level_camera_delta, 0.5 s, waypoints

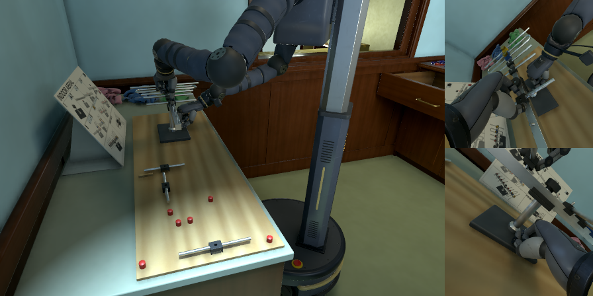R -178 508 1151, -34 93 -12, -90 -36 -25, 0, tips 34 67 98, 20 42 63, 5 40 64, -10 37 58, -22 37 54. L -192 349 1055, 0 100 0, 25 0 -97, 8, tips 16 -30 124, 15 -62 125, 7 -45 63, -10 -43 56, -22 -41 51. Base. Camera 1298, 0 46 89, 100 1 0

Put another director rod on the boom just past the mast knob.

R503514504503501498500t498490508i500499501m500500500r500500501l500500501 L498511501500499501492t501487496i502513495m500500500r500501500l501501500 B500500500
